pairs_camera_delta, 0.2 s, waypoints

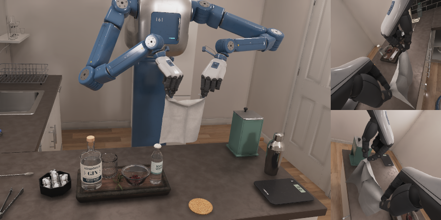R 24 -85 1541, -13 91 40, 79 34 -50, 0, tips 21 55 178, 24 75 179, 9 63 91, -15 60 81, -31 59 74. L 214 -87 1590, -12 88 47, 45 -37 81, 0, tips 21 -57 176, 24 -78 177, 9 -63 92, -15 -60 82, -31 -58 74. Camera 797, 7 -93 -35

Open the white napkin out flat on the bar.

R: thumb thumb_x=+1 thumb_y=+10 thumb_z=-3 index index_x=+1 index_y=-9 index_z=-3 middle middle_x=+0 middle_y=+0 middle_z=+0 ring ring_x=+0 ring_y=+0 ring_z=+0 little little_x=+1 little_y=+0 little_z=+0 | L: position x=+0 y=+0 z=+0 thumb thumb_x=+0 thumb_y=-2 thumb_z=-1 index index_x=+0 index_y=+2 index_z=-1 middle middle_x=+0 middle_y=+0 middle_z=+0 ring ring_x=+0 ring_y=+0 ring_z=+0 little little_x=+1 little_y=+0 little_z=+0
